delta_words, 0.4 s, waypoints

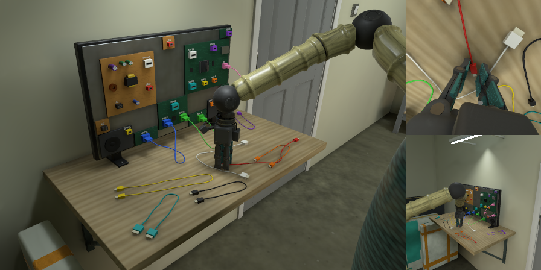R 78 571 928, 0 100 0, -29 0 -96, 25. Camera 589, 1 45 89, 100 -1 0

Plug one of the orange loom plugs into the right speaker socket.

R right 10 up 32 away 1 cw 6 open 1
